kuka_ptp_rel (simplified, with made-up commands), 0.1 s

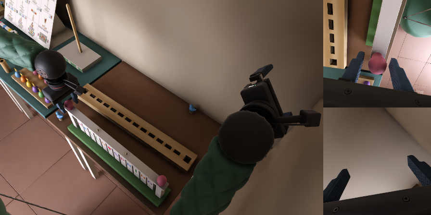R joints 14 11 11 137 14 -80 41, 705 -355 499, 95 -1 -32, -21 -77 -61, 110. L joints 48 59 -81 133 55 -84 -16, 477 219 168, 0 -1 -100, -100 0 0, 48. Torso joints 901. Camera 257 -351 919, 47 33 -82, 63 -78 5

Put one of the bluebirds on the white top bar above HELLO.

L: PTP_REL {A1 0.81, A2 0.30, A3 0.70, A4 1.01, A5 1.27, A6 -1.01, A7 0.25}
